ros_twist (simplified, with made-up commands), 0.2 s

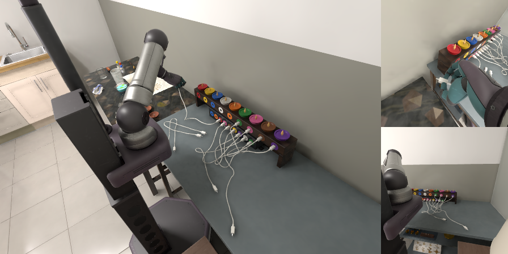R 494 437 146, 39 23 -89, 51 -86 0, 1, tips 18 35 107, 18 58 109, 7 45 63, -10 42 56, -22 41 51. Base. Camera -40 -634 801, 35 67 -65, 82 -55 -13

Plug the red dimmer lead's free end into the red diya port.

twist: {linear: {x: -0.036, y: -0.223, z: -0.056}, angular: {x: 0.00, y: -0.04, z: -1.09}}
gripper: {position: 0.000}
thumb: {thumb_x: 0.000, thumb_y: 0.000, thumb_z: 0.000}
index: {index_x: 0.000, index_y: 0.000, index_z: 0.000}
middle: {middle_x: 0.000, middle_y: 0.000, middle_z: 0.000}
ring: {ring_x: 0.000, ring_y: 0.000, ring_z: 0.000}
little: {little_x: 0.000, little_y: 0.000, little_z: 0.000}
cmd_vel: {linear: {x: 0.000, y: 0.000}, angular: {z: 0.00}}
